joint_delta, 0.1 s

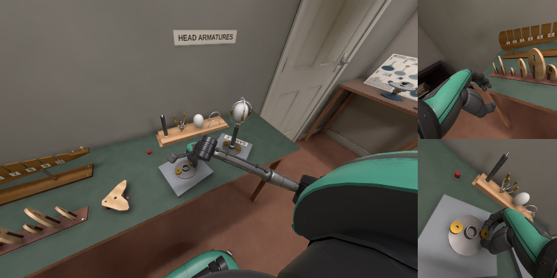R joints 23 39 -37 117 14 -78 50, 480 -170 39, 0 0 -100, 100 -8 0, 16, tips 14 29 124, 24 62 125, 6 58 124, -10 43 56, -22 42 51. L joints 95 138 -120 123 -162 17 -95, 280 577 102, 40 -3 -92, -67 -69 -27, 35, tips 15 -22 124, 24 -72 125, 6 -72 126, -10 -40 66, -22 -39 60. Torso joints 251. Base. Head -27 38. Camera 127 -40 547, 62 -36 -69, -45 -89 5

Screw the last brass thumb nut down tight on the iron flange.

R502499498499501502497486t499500500i499500500m499500500r500500500l500500500 L500499500499500500500499t500500500i500500500r500500500l501500499 B500500500
